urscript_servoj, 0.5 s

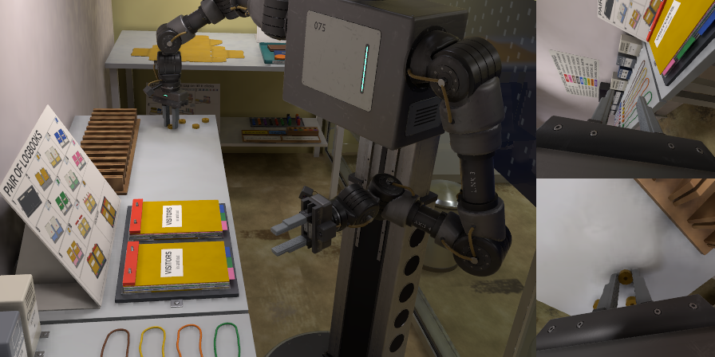R joints 94 110 -130 81 -55 3 -138, 114 -750 866, 0 0 -100, 36 -93 0, 24. L joints -12 17 -70 128 69 -7 -109, 366 113 969, 99 -6 -10, -10 1 -100, 40. Torso joints 827. Base. Camera 1024 861 1616, -57 -68 -46, -78 62 5
servoj([1.6452, 1.9173, -2.2616, 1.4174, -0.9536, 0.0605, -2.4122]) # right
rq_move(200) # right
servoj([-0.2075, 0.3016, -1.2300, 2.2298, 1.2034, -0.1221, -1.8967]) # left
rq_move(163) # left
set_torso([0.827])
set_base([0.000, 0.000, 0.0000])

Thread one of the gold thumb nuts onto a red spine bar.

servoj([1.5540, 1.9821, -1.9640, 1.6029, -1.1624, -0.0083, -2.3848]) # right
rq_move(228) # right
servoj([-0.2065, 0.3007, -1.2294, 2.2289, 1.2033, -0.1239, -1.8969]) # left
set_base([0.000, 0.000, -0.0002])
